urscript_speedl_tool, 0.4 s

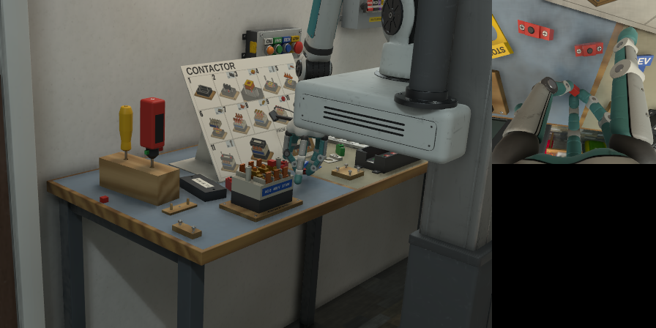R 167 518 1608, -2 100 0, 100 2 8, 12, tips 0 -15 147, 97 -32 142, 8 11 147, -8 11 147, -98 -31 142. Base. Camera 548, 1 30 95, 100 -4 0

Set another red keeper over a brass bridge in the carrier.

speedl(in_tool([-0.034, 0.021, -0.040, 0.22, 0.10, -0.53]), a=5)
rq_move(255)
set_thumb([0.000, 0.006, -0.005])
set_index([0.000, 0.000, 0.000])
set_middle([-0.001, -0.004, -0.003])
set_ring([0.003, -0.002, -0.003])
set_little([0.003, 0.002, 0.002])
set_base([0.000, 0.000, 0.000])
